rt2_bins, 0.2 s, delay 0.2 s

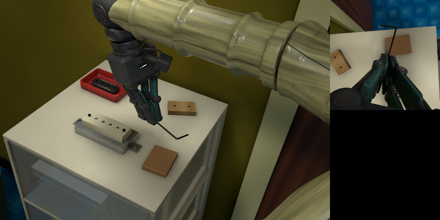R 525 -50 970, 6 -29 -96, -93 33 -16, 2. Camera 15 -325 1446, 71 33 -63, 47 -88 7

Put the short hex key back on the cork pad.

0 115 114 127 131 118 202 255
